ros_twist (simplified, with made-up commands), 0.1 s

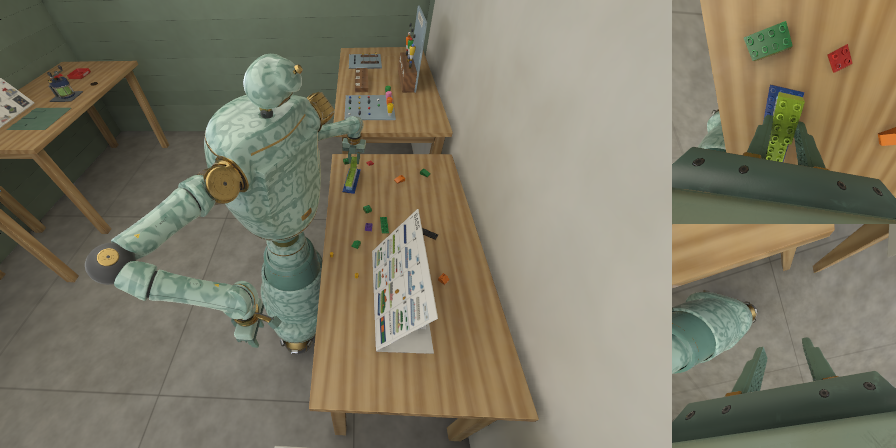R 282 -432 178, 0 -1 -100, 48 -88 1, 50. L 30 542 84, 1 1 -100, 93 36 1, 31. Base. Camera 711 -605 1087, -39 54 -74, 83 55 -3

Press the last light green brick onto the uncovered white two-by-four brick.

right_twist: {linear: {x: 0.000, y: 0.000, z: 0.000}, angular: {x: 0.00, y: 0.00, z: 0.00}}
right_gripper: {position: 0.050}
left_twist: {linear: {x: 0.007, y: -0.004, z: -0.034}, angular: {x: 0.00, y: 0.00, z: 0.00}}
left_gripper: {position: 0.000}
cmd_vel: {linear: {x: 0.000, y: 0.000}, angular: {z: 0.00}}
